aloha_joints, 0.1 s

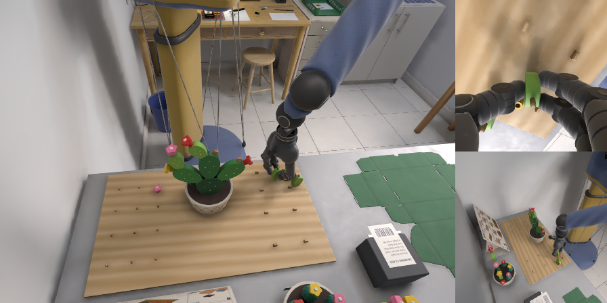R joints 87 4 130 113 57 -19 17, 458 -572 56, 5 5 -100, -76 65 0, 10, tips 0 -16 176, 15 16 178, -15 16 178. Torso joints 894. Base. Camera 411 -1127 740, -15 65 -75, 96 28 4
[1.520, 0.062, 2.272, 1.973, 0.999, -0.333, 0.304, 0.07, 0.000, -0.016, 0.176, 0.015, 0.016, 0.178, -0.015, 0.016, 0.178, 0.894, 0.000, 0.000, 0.000]

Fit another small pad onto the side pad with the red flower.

[1.575, 0.059, 2.224, 2.026, 1.026, -0.279, 0.306, 0.00, 0.000, 0.003, 0.167, 0.015, 0.001, 0.171, -0.015, 0.001, 0.171, 0.894, 0.000, 0.000, 0.000]
